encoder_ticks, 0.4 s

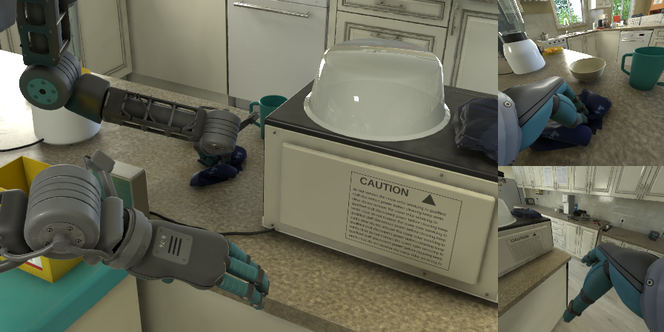R joints 24 25 -31 101 46 -58 24, 559 -49 1181, -6 49 -87, 95 30 11, 96, tips 15 -12 123, 21 106 124, 4 106 125, -13 107 122. L joints -18 4 25 92 -34 -93 146, 188 570 933, 8 44 -90, 94 -34 -8, 0, tips 14 -39 125, 22 -51 126, 3 -50 126, -11 -42 119. Torso joints 723. Camera 903 -564 1699, -43 75 -50, 87 50 0
2317,2331,1691,3201,2567,1387,2323,96,15,-12,123,21,106,124,4,106,125,-13,107,122,1841,2095,2335,3090,1658,991,3714,0,14,-39,125,22,-51,126,3,-50,126,-11,-42,119,723

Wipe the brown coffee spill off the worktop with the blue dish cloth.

2317,2333,1691,3203,2568,1386,2323,96,15,-12,123,21,106,124,4,106,125,-13,107,122,1859,2085,2315,3079,1639,991,3721,0,21,-82,99,17,-23,111,6,-34,117,-11,-43,118,723
